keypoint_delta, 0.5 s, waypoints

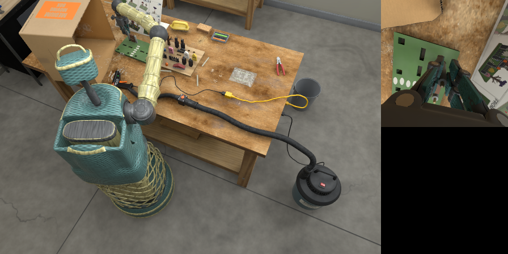R -594 1512 1752, 0 100 0, 48 0 88, 14. Base. Camera 2486, -5 86 50, 100 6 0

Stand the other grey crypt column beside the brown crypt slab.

R501505501503500505497500495 B500500500
